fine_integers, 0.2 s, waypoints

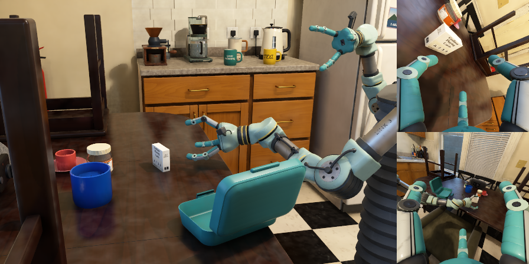R 418 -95 360, 28 96 -7, 90 -29 -34, 142, tips 0 -82 147, 71 41 147, -71 41 147. L 704 293 73, 92 35 -19, 18 7 98, 105, tips 0 61 147, 52 -30 147, -52 -30 147. Camera 55 1215 464, 54 -79 -30, -83 -56 0
41763,-9462,35965,-15796,-8038,-11305,14210,0,-8180,14669,7068,4079,14675,-7069,4079,14675,70356,29254,7298,11238,16398,13436,10542,0,6114,14656,5242,-3021,14656,-5239,-3022,14656

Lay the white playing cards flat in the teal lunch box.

41751,-9473,35962,-15787,-8046,-11313,14210,0,-8180,14669,7068,4079,14675,-7068,4079,14675,72571,29782,6214,10916,17515,13784,10551,0,6145,14726,5246,-3034,14650,-5245,-3033,14650
